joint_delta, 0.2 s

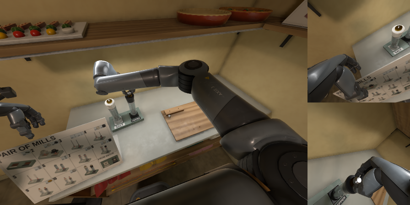R joints 88 25 -83 82 64 -104 131, 629 -5 263, 1 1 -100, 53 -85 0, 18, tips 16 29 124, 25 64 125, 6 63 125, -14 43 57. L joints 52 115 -51 114 -79 71 -145, 434 356 336, -34 -9 -94, -90 -26 35, 59, tips 17 -9 124, 27 -85 125, 6 -85 125, -16 -85 121. Torso joints 779. Base. Head -16 47. Camera 127 -22 684, 66 -19 -73, -28 -96 0

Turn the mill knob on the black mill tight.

R522480484463547484547499t500499500i500501500r500499500 L502501501502500501502501t500500500i500500500m500500500r500500500 B500500500
